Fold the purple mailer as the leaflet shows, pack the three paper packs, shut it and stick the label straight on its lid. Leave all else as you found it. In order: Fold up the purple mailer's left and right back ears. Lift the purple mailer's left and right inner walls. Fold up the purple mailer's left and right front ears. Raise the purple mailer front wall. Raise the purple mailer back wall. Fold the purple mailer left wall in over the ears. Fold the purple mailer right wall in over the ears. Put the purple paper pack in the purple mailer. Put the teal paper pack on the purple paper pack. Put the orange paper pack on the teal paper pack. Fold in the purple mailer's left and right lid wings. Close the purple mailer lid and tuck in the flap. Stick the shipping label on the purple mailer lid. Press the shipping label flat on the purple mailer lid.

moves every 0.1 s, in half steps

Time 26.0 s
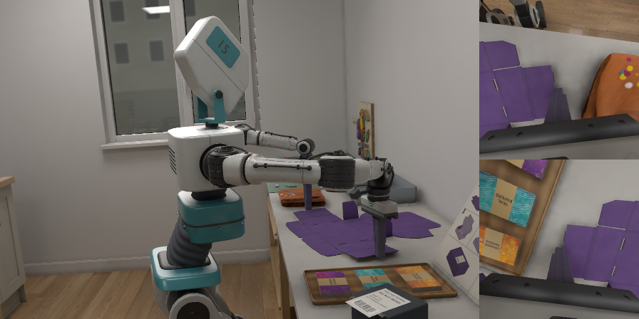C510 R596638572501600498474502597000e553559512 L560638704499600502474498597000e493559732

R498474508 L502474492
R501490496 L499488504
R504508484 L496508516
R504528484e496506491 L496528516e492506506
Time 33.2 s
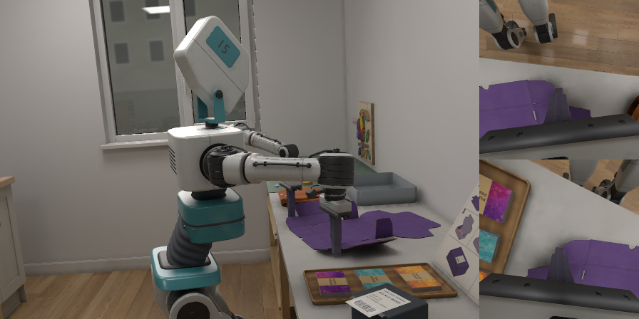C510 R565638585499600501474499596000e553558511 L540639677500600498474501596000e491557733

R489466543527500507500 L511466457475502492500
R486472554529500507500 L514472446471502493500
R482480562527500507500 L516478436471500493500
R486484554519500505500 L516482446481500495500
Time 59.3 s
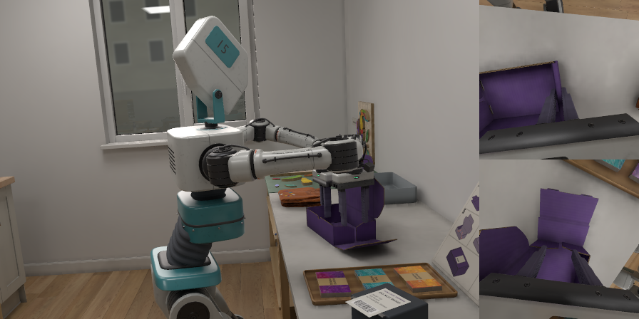C510 R586625610501600501403501474066e562554539 L572635665501600498476502597014e515553712

L500520506
L500528506
L500534506
L500536506
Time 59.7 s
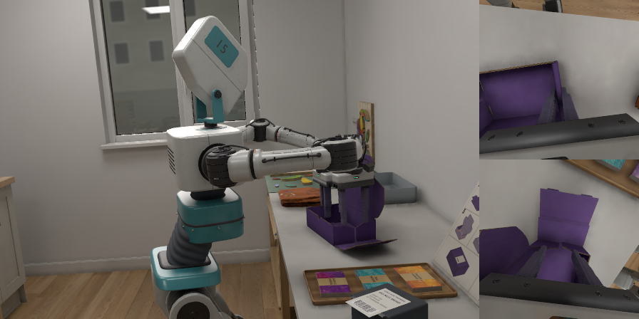C510 R586625610501600501403501474066e562554539 L572635664500600499476501597014e515553711

hold
hold
L501522504501500502513
L501510502
L501510502506500501500
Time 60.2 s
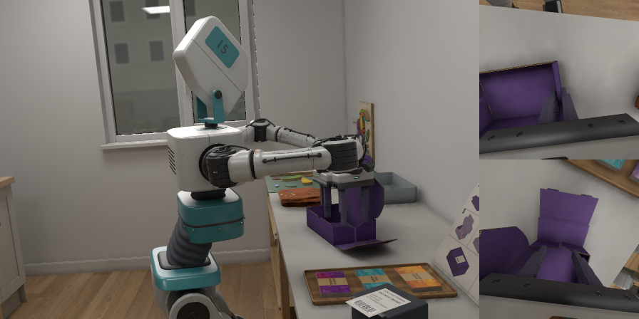C510 R586625610501600501403501474066e562554539 L572635665500600499476500597014e515553711

L501514502510500502500
L501520502514500503500
L501518502516500504500
L501514502514500503500
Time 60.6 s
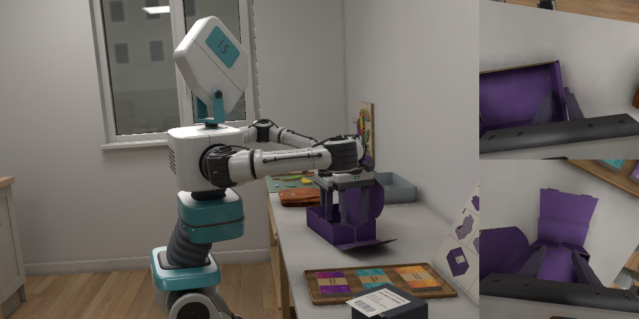C510 R586625610501600501403501474066e562554539 L572638665498600508476491597027e518553707

L501512502512500503500
hold
hold
hold
L501508502500500500490
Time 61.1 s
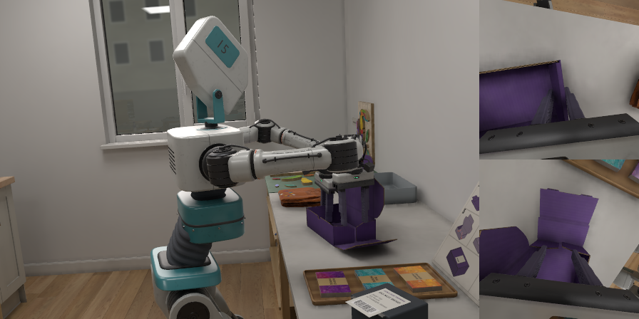C510 R586625610501600501403501474066e562554539 L572638665497599512476488596028e520553704

L501508502500500500490e500492498
L501506502502500500490e501492496
L501506502
L502506500503500503490
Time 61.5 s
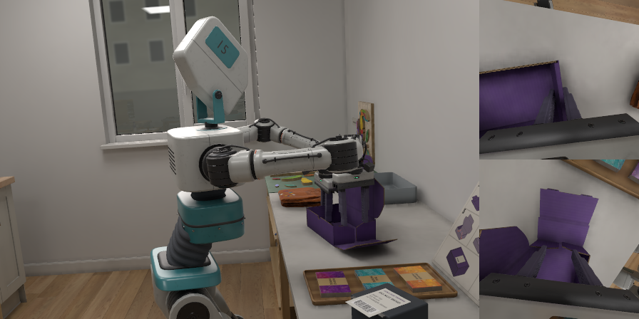C510 R586625610501600500403501474066e562554539 L572638665497599511476489596021e519552705

L502506499503500503490
L502506499502500500490
L500506498502500500491
L501506496503500503493
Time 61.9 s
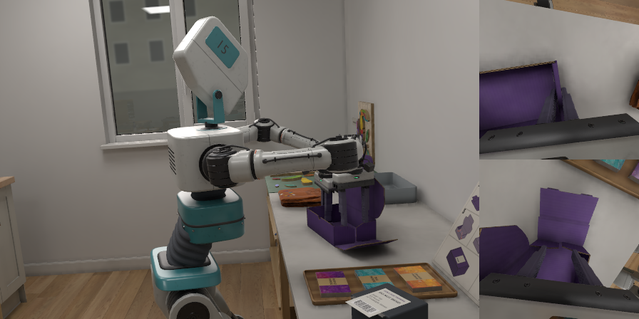C510 R586625610501600500403501474066e562554539 L572638665498599511476489596015e519552705

L501506496503500503493
L501506496502500500493
hold
hold
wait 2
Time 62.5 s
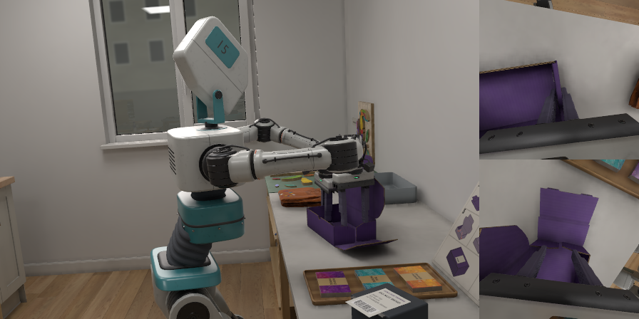C510 R586625610501600500403501474066e562554539 L572638665497599511476488596014e519552705

hold
L501506496501500502500
L500506498496500501500
L500506498490500498500
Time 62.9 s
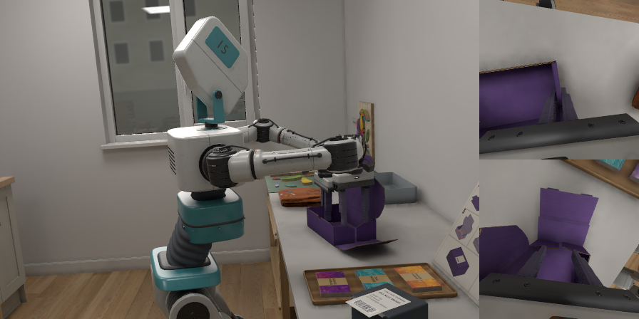C510 R586625610501600500403501474066e562554539 L572638665498600507475493597012e518553707

L500506500490500498494
L500504502494500500495
L500504502498500501495
R500518498 L500504502500500500495
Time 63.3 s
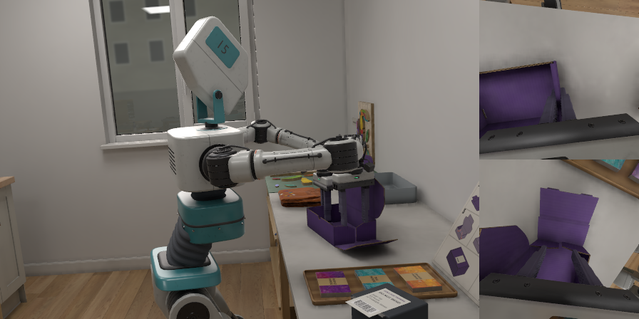C510 R586625610501600501403501474066e562554539 L573639665500600500476500597009e516554711

hold
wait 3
L500512502500500500505
L500520502
L500526502
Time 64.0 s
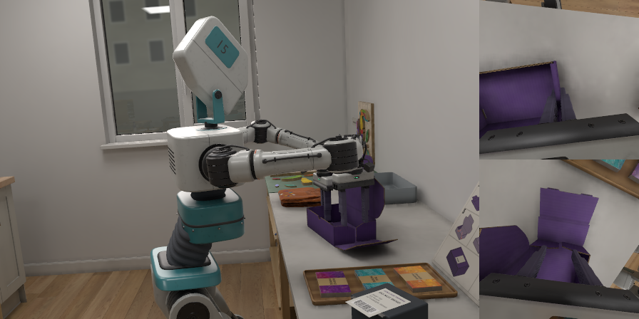C510 R586625610501600501403501474066e562554539 L573639665500600500476500597009e516554710

L500532502
L500534502
L500532502
hold
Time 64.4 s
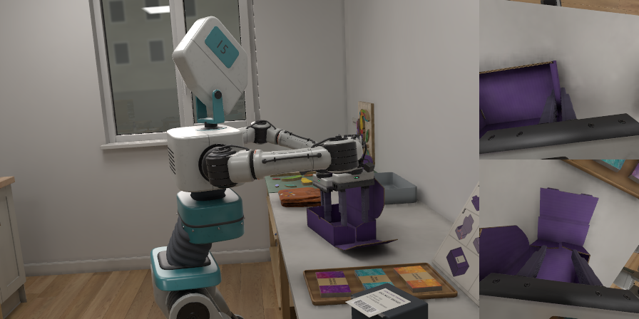C510 R586625610501600501403501474065e562554539 L573640665501600500476500597010e516555711

hold
hold
L498516501
L498508501499500504510
L498506500499500504509
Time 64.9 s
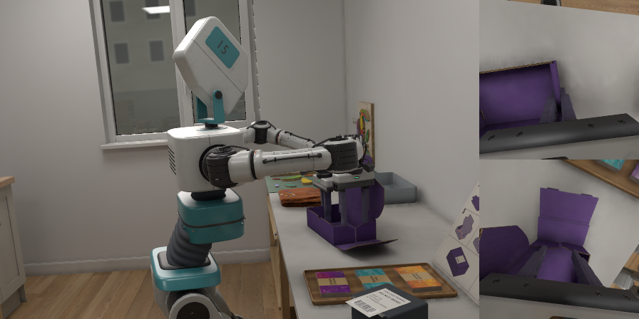C510 R586625610501600500403501474065e562554539 L573640665501600500476500597009e516555711

hold
L500504500
L502494500
L502464500
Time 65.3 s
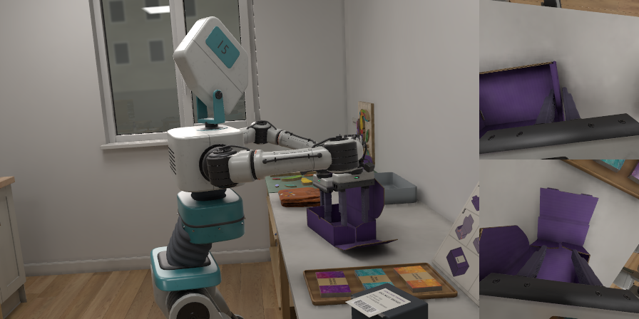C510 R586625610501600500403501474065e562554539 L572639665500600500476500597018e516555710

L502432500502500500500e496462501
L502418500506500501500e500452492
L500424500512500503500e504454483
L499452510516500504500e507466479
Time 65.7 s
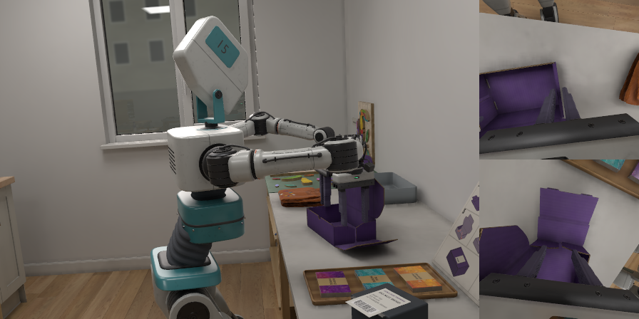C510 R586625610501600500403501474065e562554539 L572622665499600506476494597018e516546709

L497484520515500506500
L498514516509500504500
L502530507
L502536500
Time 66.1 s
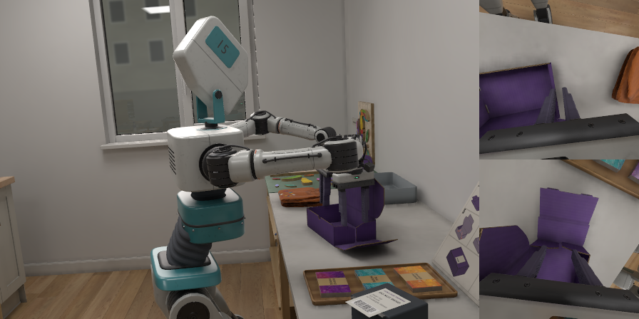C510 R586625610501600500403501474065e562554539 L572623668497599512476488596018e517545707

L502538500
L501538502
L501538504
hold
hold
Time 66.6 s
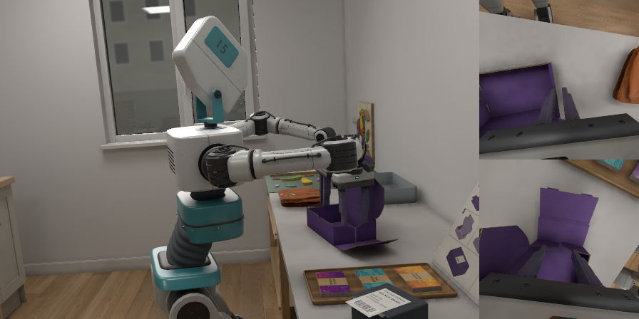C510 R586625610501600501403501474065e562554539 L572624667498599511476488596017e517546707

R500492500 L501530502
R499468496 L501524502
R495450478501508504500 L501522502
R488450458502518507493
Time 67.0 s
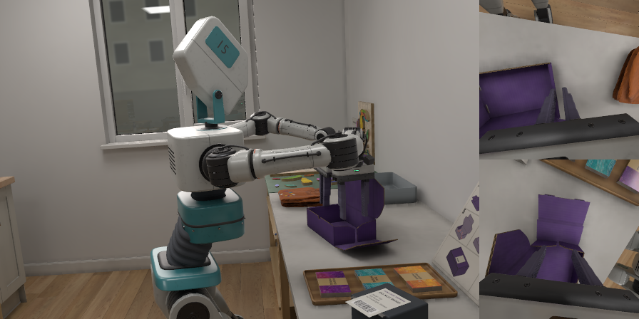C510 R585618607498600501402499479066e562552537 L572624667497599511476488596017e517546707

R491462452504528507500
R496474458506534510482
R500486459505538512500
R506492458505538512490
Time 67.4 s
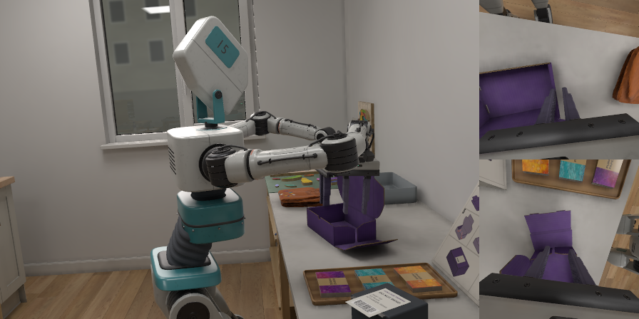C510 R584612598494600506400494501048e559551525 L572624667497599512476488596017e517545707

R511500457503536511500
R515506456503536511489
R517508457506536510500
R519508457506536510489
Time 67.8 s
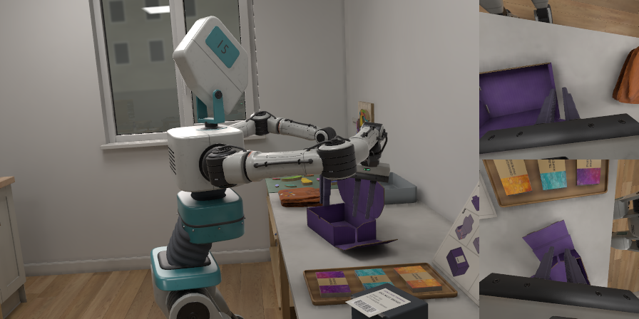C510 R587613587488598513406484531017e555553516 L572624667497599512476488596017e517545707

R519508457506536510500
R519508457506538510491
R519508457506538510500e478502464
R519508459505536512495
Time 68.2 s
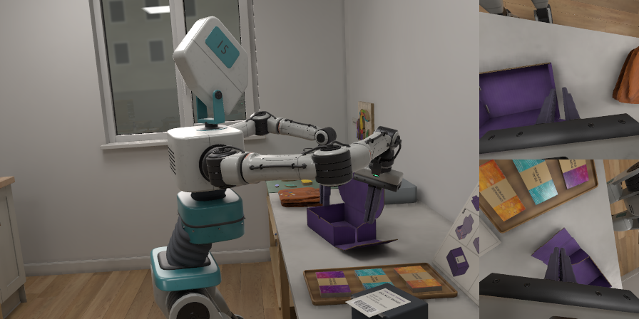C510 R590614579486597521418477553004e551554508 L572624667497599512476488596017e517546707

R517508459503536511500
R517512459504536509500
R518518461506536510500
R519526468506536510500
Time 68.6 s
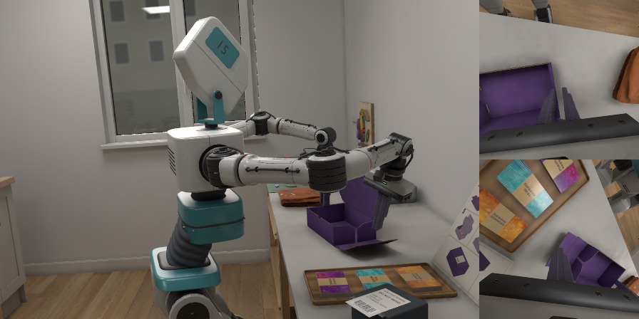C510 R593617569485594530441467574000e547556501 L572624667497599512476488596017e517546707

R515536481506536510500
R512544493506536510500
R508548502506538510500
R508550508504536509500
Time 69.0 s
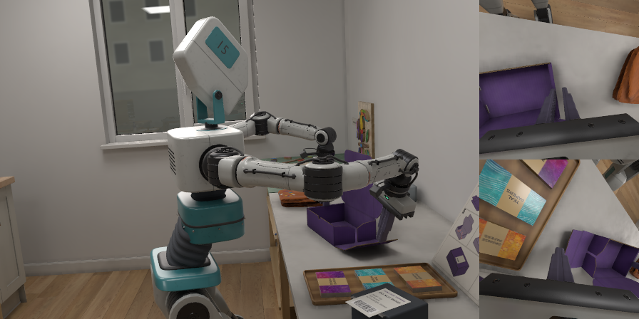C510 R595626567488592538466460585000e543560498 L572624667497599512476488596017e517546707

R509562513502528507500e500512500
R509570515503518505500
R505546512501510502500
R503518505
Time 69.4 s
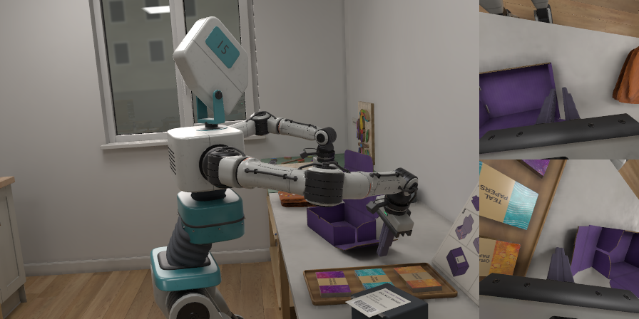C510 R596637570490591540478458588000e544564498 L572624667497599512476488596017e517546707

R502502500500500500500
hold
R501502502502500500512
R496498517506500501500
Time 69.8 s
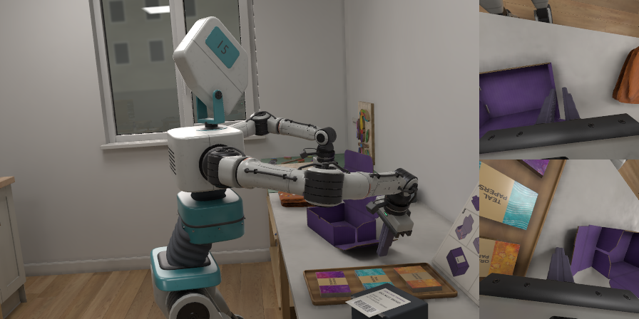C510 R596637570490590542478457588000e544564498 L572624667497599512476488596017e517546707

R492492531510502502530
R493482535514502503500
R493474537517500504530
R490464547521498507500
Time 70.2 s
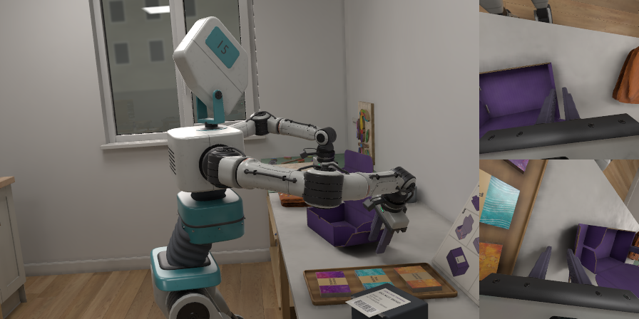C510 R594632578488585552480447582040e543565498 L572624667497599512476488596017e517546707

R487456559523500508500
R486456571523500506500
R482460578523500506500
R481472582516500504500e517498521
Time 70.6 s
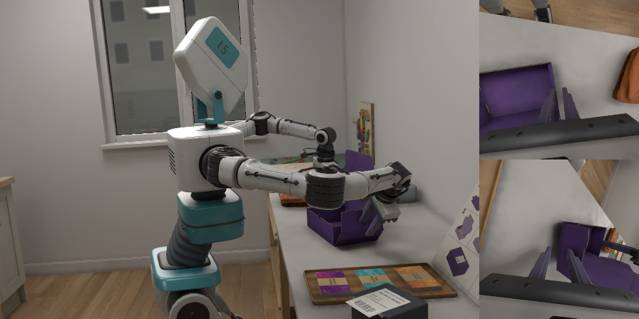C510 R590622593484574565483433572040e545566499 L572624667497599512476488596017e517546707

R483484584506500501496
R484498580
R486510571500500500492
R491524545
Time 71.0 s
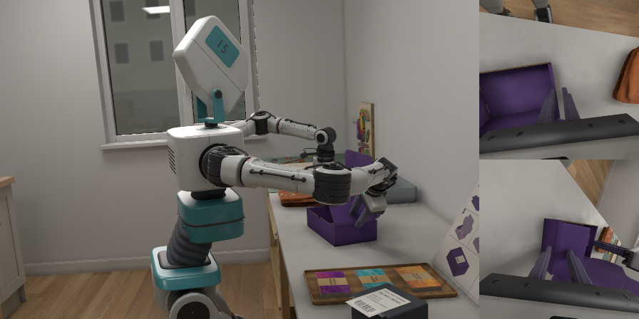C510 R586621610484573566482432571034e550566506 L572624667497599512476488596017e517545707

R498534518498500500488
R501534502490500499500
R502532500480500497500
R502526500474500496500
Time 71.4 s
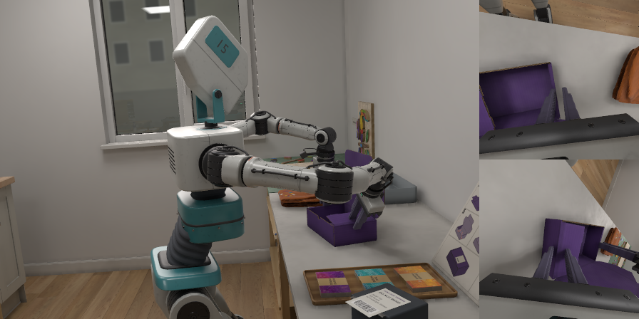C510 R586625611486579559481439577029e552566509 L572624668497599512476488596017e517545707

R502524500472500495500e521470532
R502526500468500494500e520470536
R500526502467500492503e524474545
R500526502465500491500e522474551
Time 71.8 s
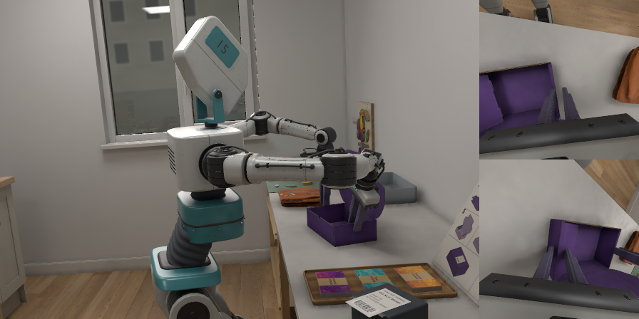C510 R586628611491591540478459588029e556559517 L572624667497599512476488596017e517545707

R500534502465500493506e524476562
R499540504463500493500
R501536502461500492504
R501534502461500492500
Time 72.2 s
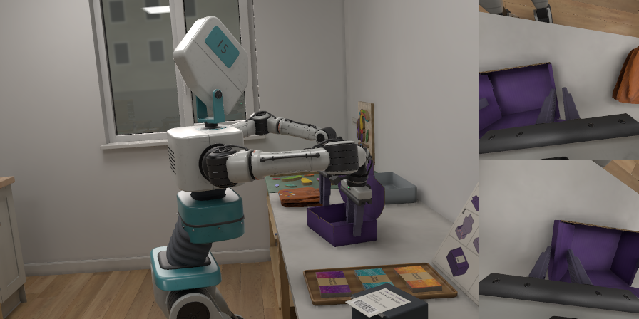C510 R585634612496599514477485596040e561554532 L572624667497599512476488596017e517545707

R504530501463500491500
R504524493463500491500
R506520485467500494490
R508514485479500495490
